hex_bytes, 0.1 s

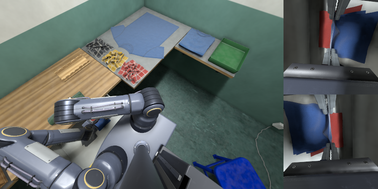R -358 871 196, -50 85 16, -67 -50 55, 3. L -423 868 117, -29 86 42, 67 50 -55, 3. Base. Head -55 66. Camera 1533, 0 91 41, 100 0 0

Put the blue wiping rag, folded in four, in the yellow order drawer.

8007FE8048007F980BFFF7FE7FB800800800800FFF800800800800800
